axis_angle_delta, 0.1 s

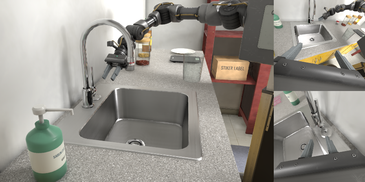R 542 -602 257, 75 22 -62, 25 -97 -3, 40. L 451 81 457, 7 -88 -47, -100 -8 -1, 110. Camera 1154 206 598, -65 -66 -38, -71 70 0

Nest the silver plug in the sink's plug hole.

right position: 2.9 -2.0 -1.5; rotation: -0.39 0.86 0.33 9.1
left position: 0.0 0.0 0.0; rotation: -0.88 -0.22 -0.43 0.1
